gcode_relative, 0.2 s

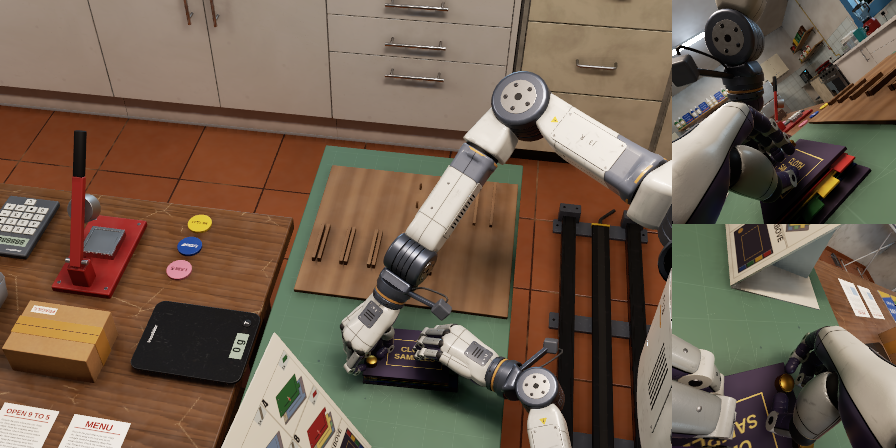R 553 -145 24, 0 -1 -100, 65 76 -1, 13, tips 17 27 106, 17 67 108, 6 44 74, -10 41 66, -22 39 59. L 444 -179 48, 63 -30 -71, -64 31 -70, 13, tips 15 -34 123, 21 -62 126, 4 -62 125, -12 -63 122, -28 -65 109. Base. Camera 378 761 1304, 17 -69 -71, -98 -20 -4

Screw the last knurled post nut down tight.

T1 G91 G1 X0.7 Y1.3 Z0.1 A0.2 B0.0 C7.8 S13.2
T2 G91 G1 X0.0 Y0.0 Z0.0 A0.0 B0.0 C0.0 S38.5
